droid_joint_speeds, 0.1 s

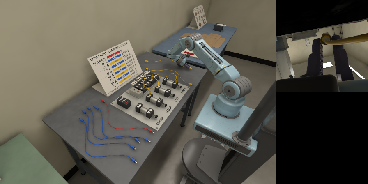R joints 26 66 -8 72 -66 106 -67, 454 -363 25, -81 -24 -53, 28 -96 0, 14. Torso joints 510. Base. Camera 110 875 747, 46 -61 -64, -81 -59 -1

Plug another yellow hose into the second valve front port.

[0.12, -0.67, 0.20, 0.52, -0.02, -0.40, 0.00, 1.00, -0.003, 0.000, 0.000, 0.00]
